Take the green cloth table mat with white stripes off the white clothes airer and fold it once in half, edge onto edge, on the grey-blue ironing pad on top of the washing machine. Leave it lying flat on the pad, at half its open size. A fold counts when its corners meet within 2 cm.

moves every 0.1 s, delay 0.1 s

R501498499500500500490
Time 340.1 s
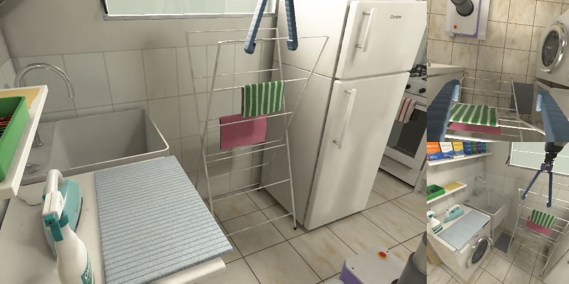C527 R562548552500600500409500459190e649401501

R500496499500503500500
R500492500499507501468
R500487501498513502500
R501482502497518502467
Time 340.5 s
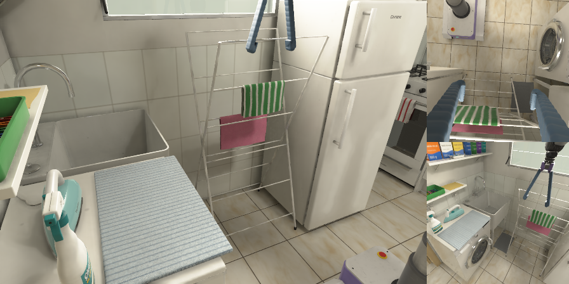C527 R562546552499600499406499465157e649401501

R500477502497523503500
R498475502496526503463
R499474503496527503500
R499475504496527504464
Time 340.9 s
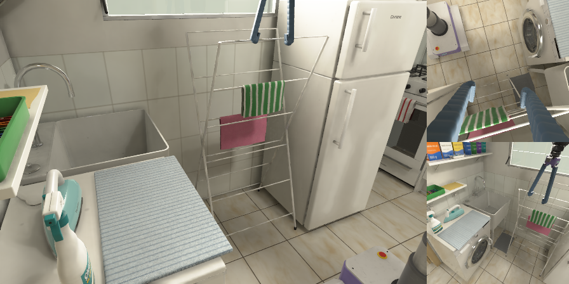C527 R562537554494600495400494500105e654398502

R498476504496527504500
R498478505496527503464
R497480508496526503500
R495483510496526503486
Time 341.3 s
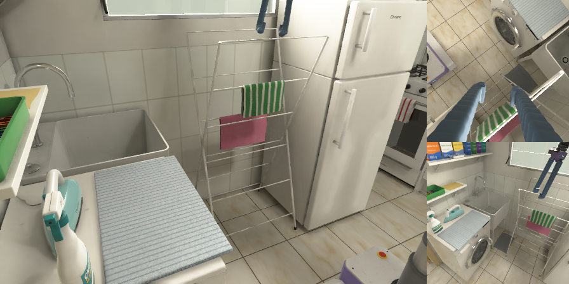C527 R561527556487599493409490540053e660395503

R492483518497525503500
R486483530497522503500
R481488542497518503500
R478495549498516502500
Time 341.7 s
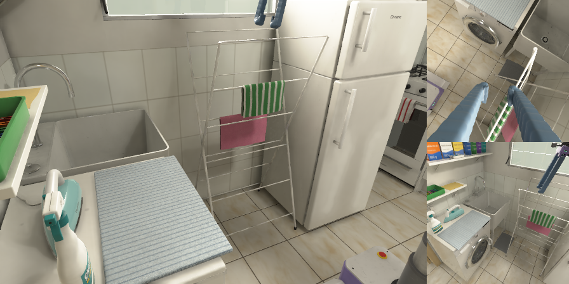C527 R556520566480598494429490569050e661395506

R477500550498516502500
R476501548499515503500
R478507548499515503500
R480517545498515502500
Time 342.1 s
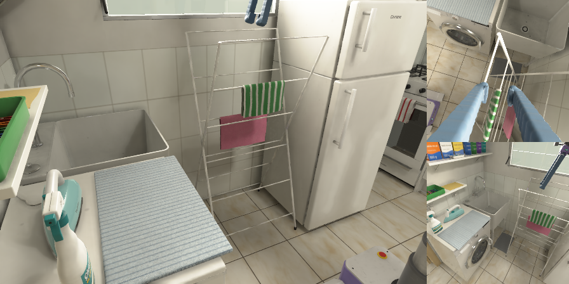C527 R547521588477597495446492584050e653409520

R484532533496512501500
R491545518495506499500
R498551506494501498500
R500552498494500498500
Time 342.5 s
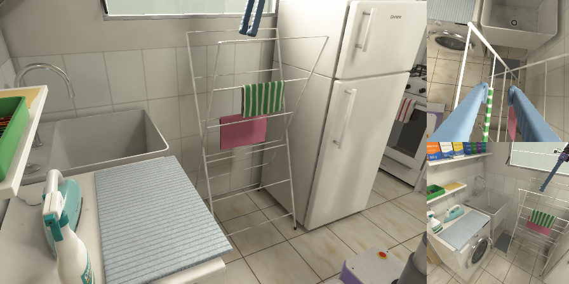C527 R541536600478597490458500591050e644428534

R501554496494500498500
R502553496494500498500
R502551495496500499500
R502549495
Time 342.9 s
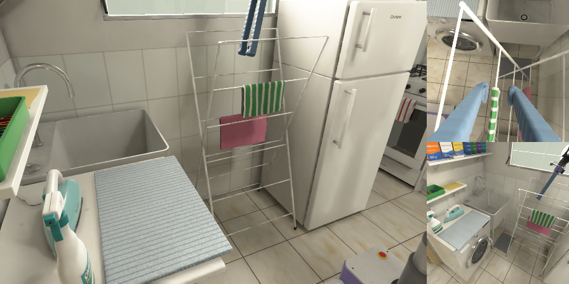C527 R541560599482597481459510590050e638445543

R503539494500500500500
R502529495
R501518498
R501506499
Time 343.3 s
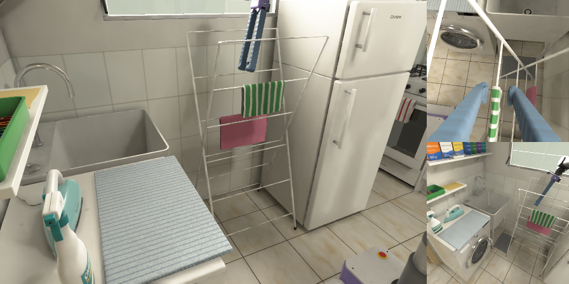C527 R542577597482596480459511590050e637450544

hold
hold
hold
hold
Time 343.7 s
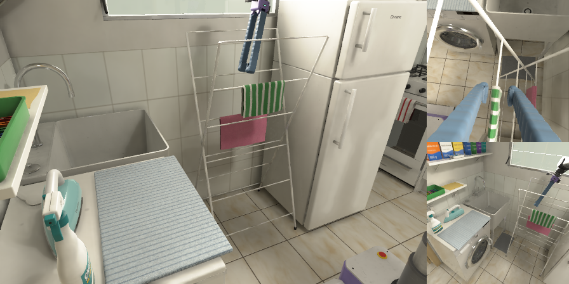C527 R542577597482596480459511590050e637450544

hold
R501497498
R501497498
R501497498
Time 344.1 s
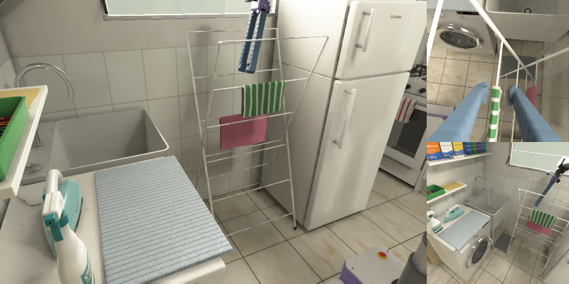C527 R542577597482596480459511590050e637449544

hold
hold
R504505499500498500500
R507513499500497500500
R506521498
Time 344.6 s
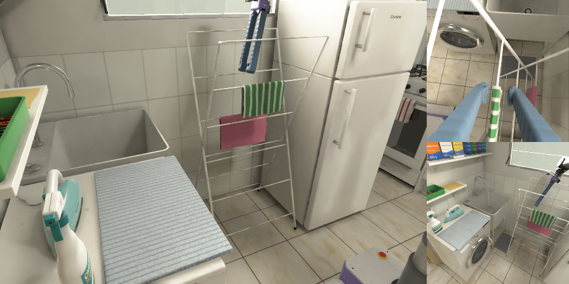C527 R543578597482596480457511590050e637449544

R503524497500499500492
R502525496
R501523497501500500481
R502516498
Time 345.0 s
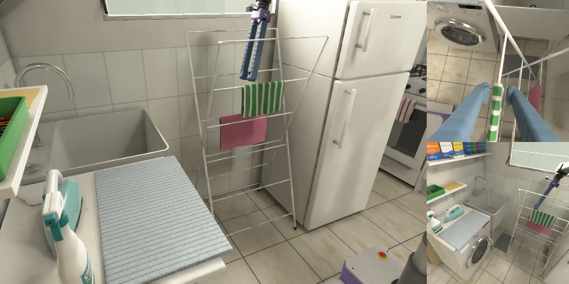C527 R544588596483596479456511589042e636452546

R502507498
hold
hold
R500498499
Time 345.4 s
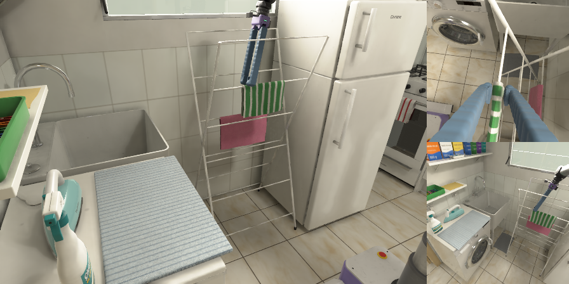C527 R545593596483596480456511589030e636453546

R500499499500500500470
hold
hold
hold
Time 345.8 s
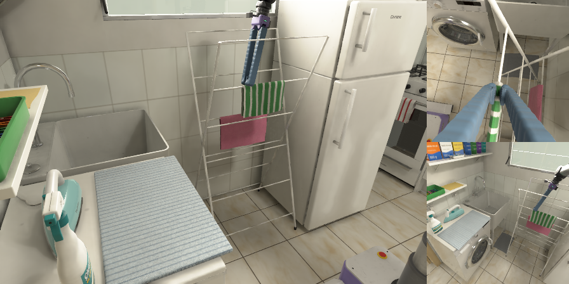C527 R545593595483596480456511589000e636453546

hold
hold
R500499500500500501530
hold
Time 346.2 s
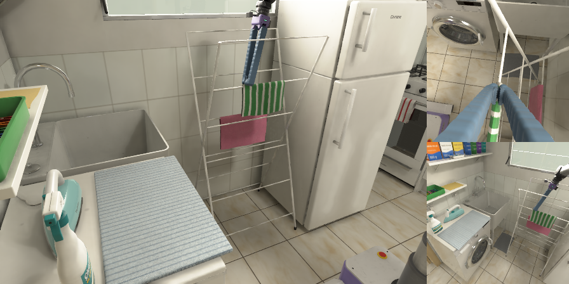C527 R545593595483596480456511589000e636453546

hold
hold
hold
R501500499
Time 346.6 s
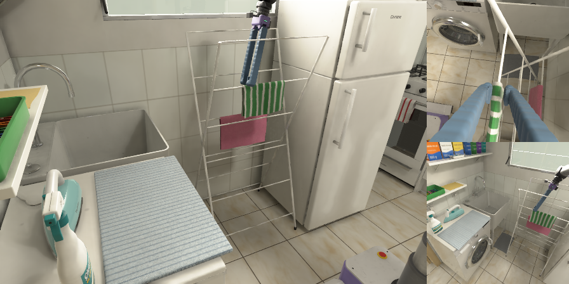C527 R545593596482596480456511589030e636453546

R501503499500500500470
R501503499
hold
R500498500501500500500
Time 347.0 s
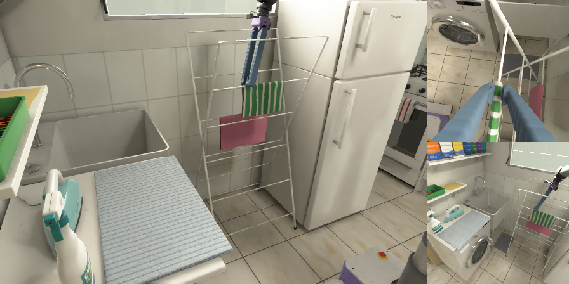C527 R545595595482596479456511589008e636454546

hold
hold
R499493501
R499486502
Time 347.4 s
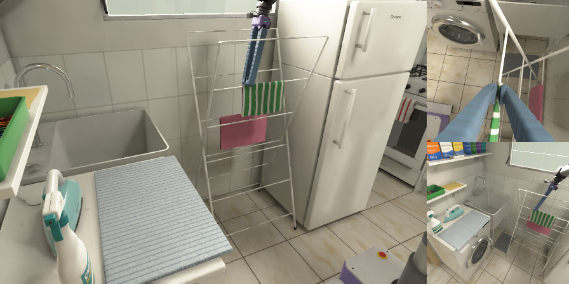C527 R545594595483596480456511589004e636453546

R499487501
R500493501
hold
hold
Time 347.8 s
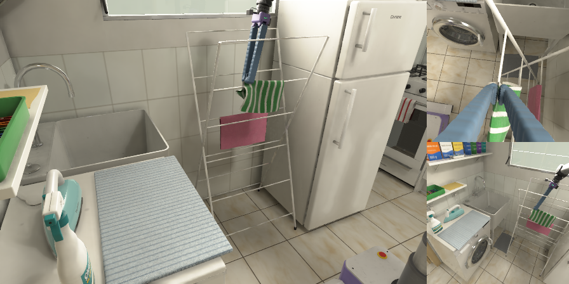C527 R545590596483596480456510589001e636452545

hold
hold
hold
hold
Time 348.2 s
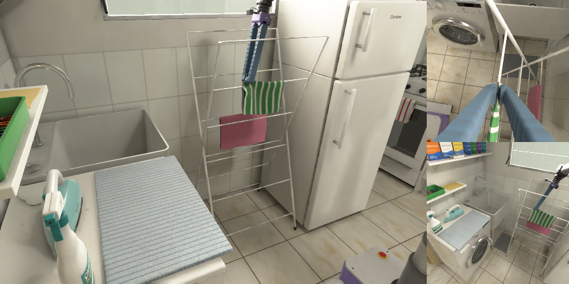C527 R545590596482596480456510589001e636452545

hold
hold
hold
hold
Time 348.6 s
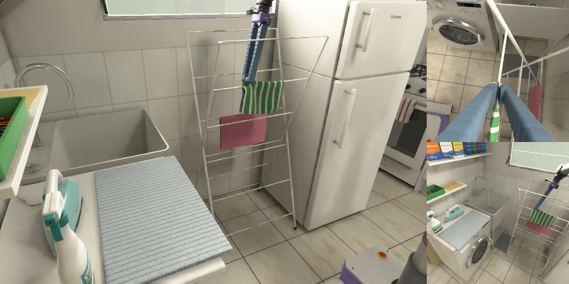C527 R545590596483596480456510589001e636452545

hold
hold
hold
hold
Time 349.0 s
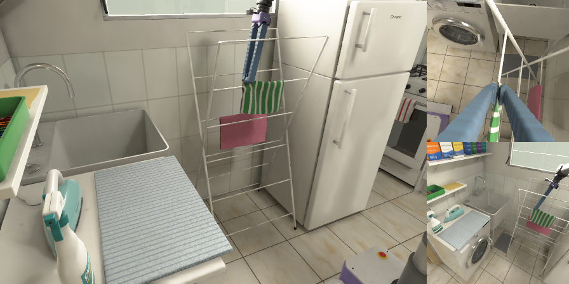C527 R545590596483596480456510589001e636452545

hold
hold
hold
hold
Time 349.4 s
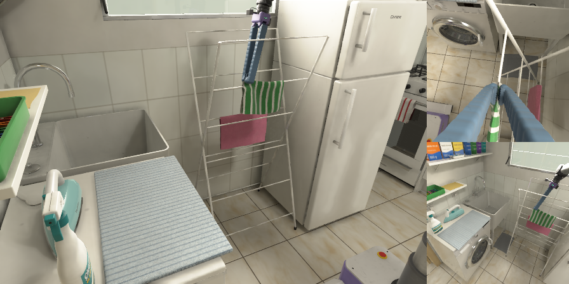C527 R545590596483596480456510589001e636452545

hold
hold
hold
hold
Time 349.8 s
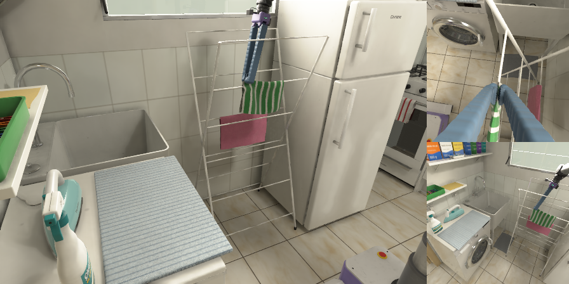C527 R545590596483596480456510589001e636452545

hold
hold
hold
R501487502501501502500
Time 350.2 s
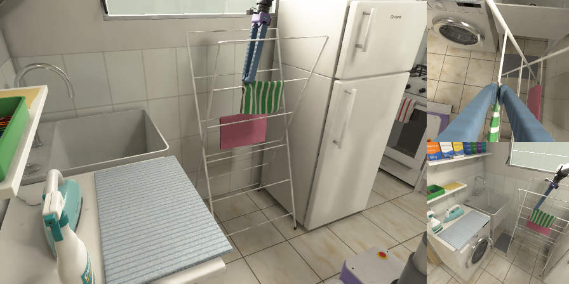C527 R545590596483596480456510589001e636452545

R503475506501501504500
R505464509502502506500
R504462510502502507500
R503461510502502507500
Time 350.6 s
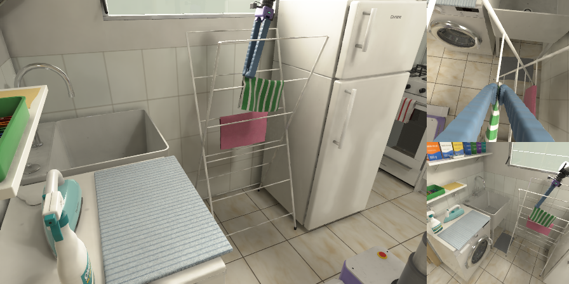C527 R546582598477596482457506590001e641443544

R502460509503502506500
R501457509505501507500
R499454508507499508500
R498453507509499509500
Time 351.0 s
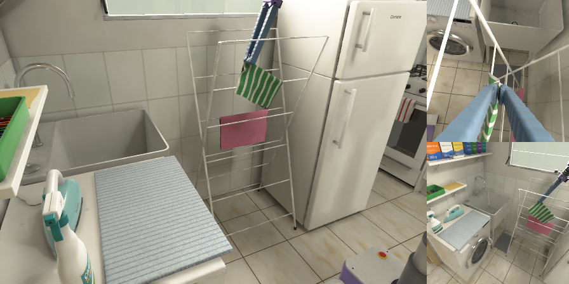C527 R546565603467593488459497591001e650429541

R497453507509499509500
R495452506509500509500
R494453506509499509500
R491454505508498509500
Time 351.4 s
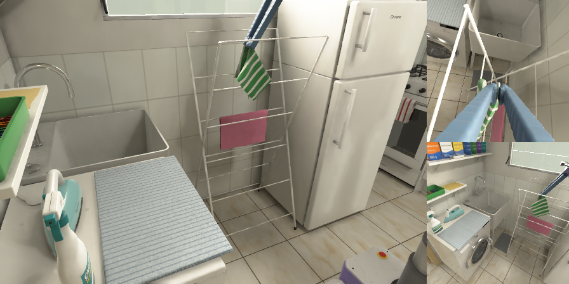C527 R544546606454589499460480589001e660412532

R488454504507497509500
R484455502507495509500
R480457499506494509500
R475460496506494509500
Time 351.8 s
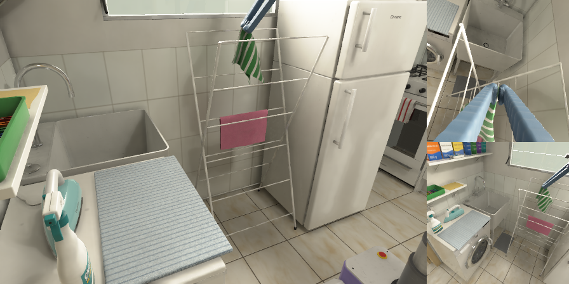C527 R539527608443582506459465584001e667403525

R470464493505493509500
R463470488504492508500
R458478483502490506500
R453487478501490505500
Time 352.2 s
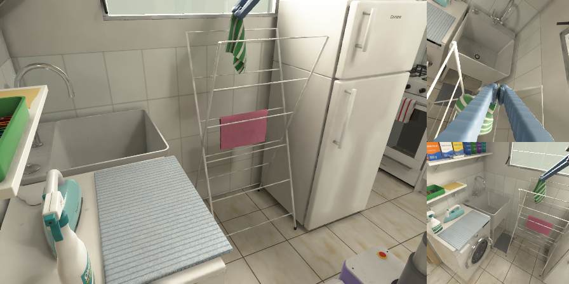C527 R527512606434575506455455577001e666402523

R451494475500490505500
R450496473500490505500
R451496473500490505500
R452498471500489505500
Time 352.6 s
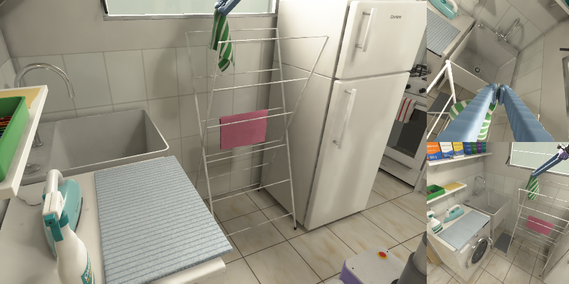C527 R506509596431572496446452569001e655411526

R455500468500489505500
R460502462500489506500
R466503457500488506500
R475506451500489504500
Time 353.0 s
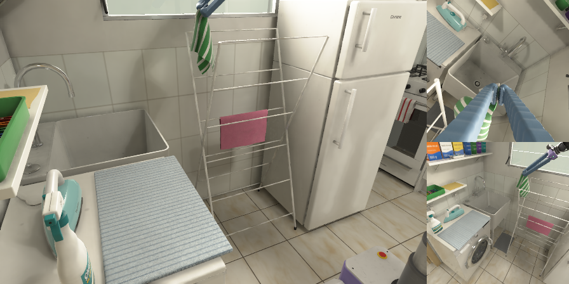C527 R487510583429569486438449560001e643423528

R484510449500491502500
R494513447500493501500
R503514446500494501500
R510514447500494500500
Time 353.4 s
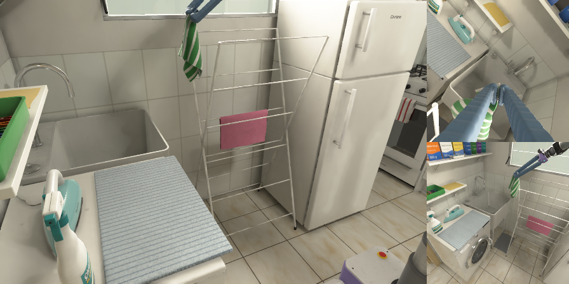C527 R478515562429566476433446552001e638423523

R513516448500493500500
R515516448500493499500
R516516449500493499500
R516516449500494499500
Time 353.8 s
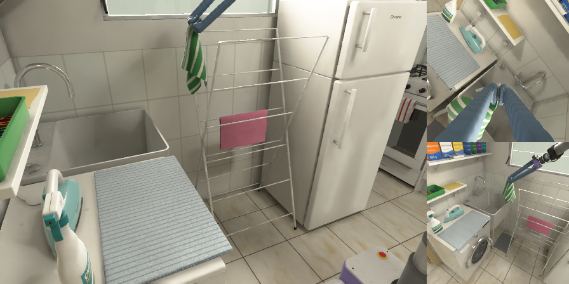C527 R482522543429565472431445547001e641414513

R515516448500494499500
R516517448500493499500
R516516449500493499500
R516516449500493499500
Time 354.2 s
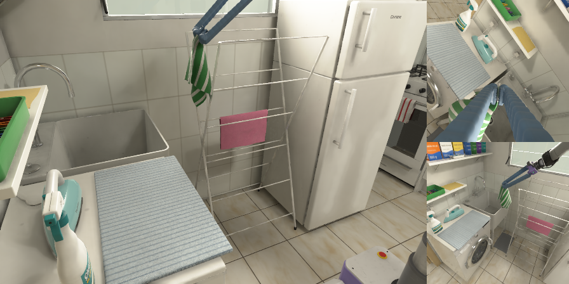C527 R489530518432565466427444540001e643408505

R516517449500494500500
R517519450500494500500
R518519451500494500500
R519521452500494499500
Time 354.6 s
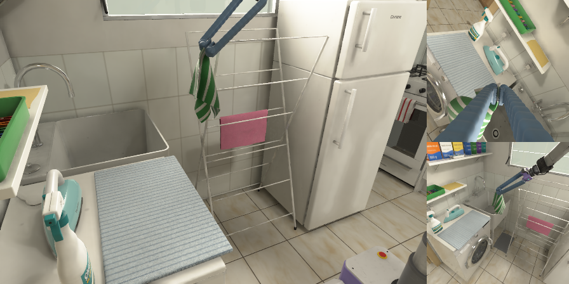C527 R496538497434565462425444534001e643405498

R519521453499494499500
R520522453499494499500
R521523454500495499500
R521524455500496499500
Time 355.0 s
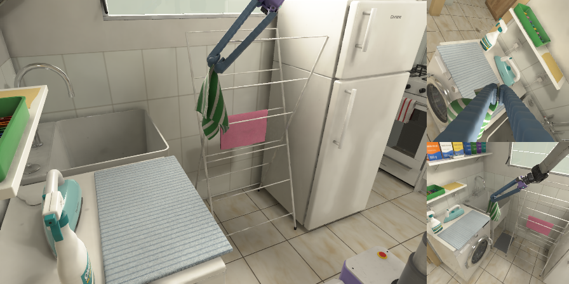C527 R504548477437565457422444528001e641404492

R522524455500496500500
R523525457500496500500
R523526457500495499500
R523527457499495499500
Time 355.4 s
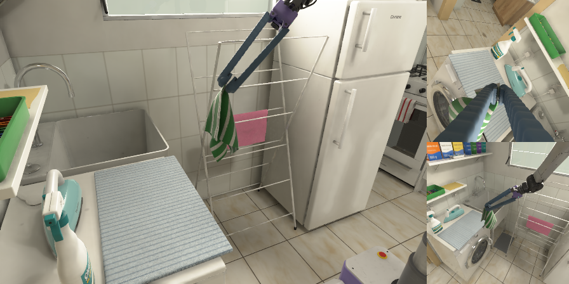C527 R513559458439565454421443525001e639404485

R523527457499496499500
R523527457500496500500
R523526458500496500500
R523526458500496499500
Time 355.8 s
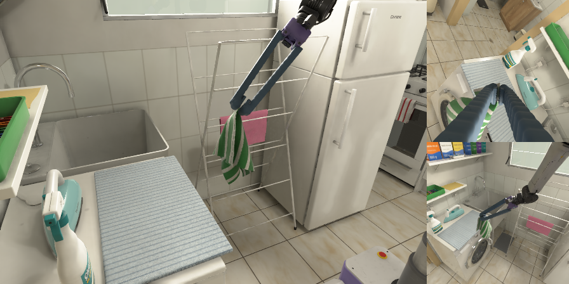C527 R523571440442565451420444521001e633407479

R523527458500496499500
R523527457499496499500
R523527457499496500500
R522529459500495500500
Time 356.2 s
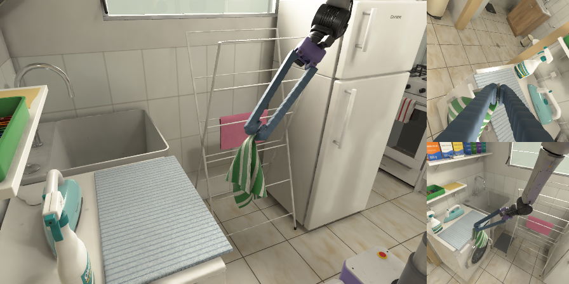C527 R532583422444565448419444517001e626412471

R520530461500495500500
R517534465
R512537470499497500500
R507540477
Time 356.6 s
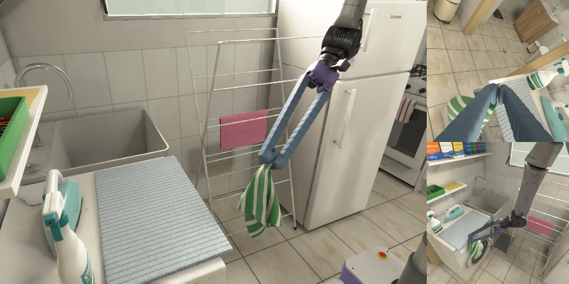C527 R541597405447565445418444512001e617422462

R502542485500499500500
R498542490
R496541494
R495534496
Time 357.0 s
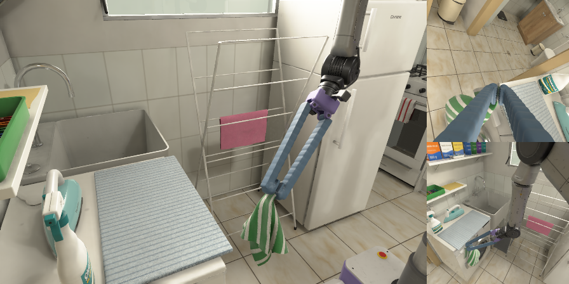C527 R542615398449565444418444511001e605439457

R497524497
R499511498
R500503499
hold
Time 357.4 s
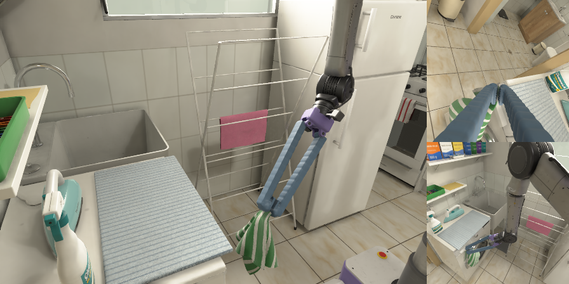C527 R540626396448565444418444511001e599450456

hold
hold
hold
hold
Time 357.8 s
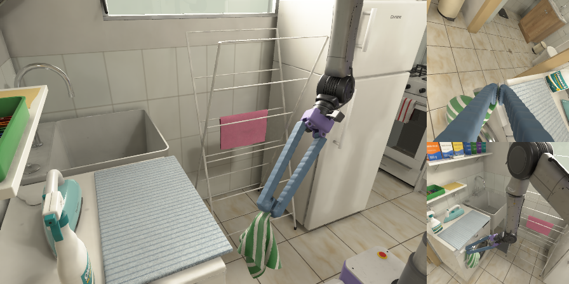C527 R540627396448565444418444511001e599450455

R500499501
hold
hold
hold
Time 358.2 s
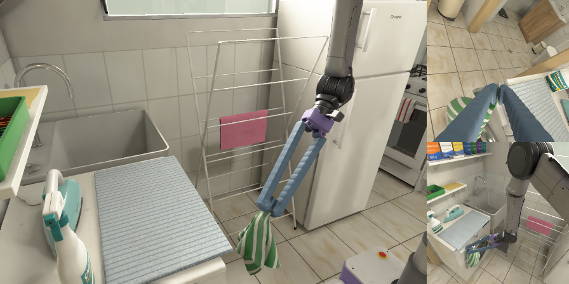C527 R540627397448565444418444511001e599450456

hold
hold
hold
hold
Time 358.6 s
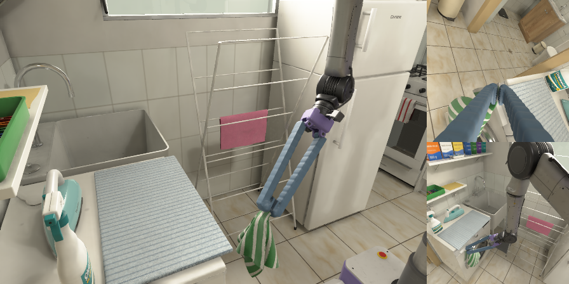C527 R540627397448565444418444511001e599450456

hold
hold
hold
hold
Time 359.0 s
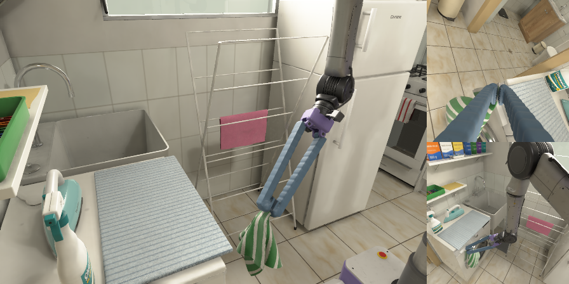C527 R540627397448565444418444511001e599450456

hold
hold
hold
hold
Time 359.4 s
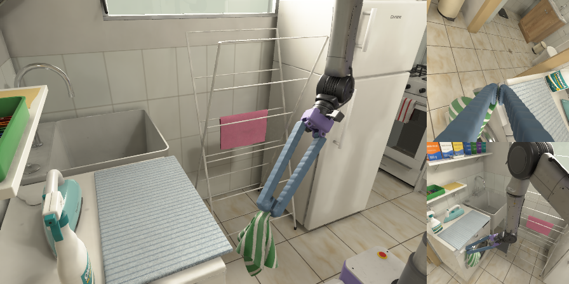C527 R540627397448565444418444511001e599450456

hold
hold
hold
hold
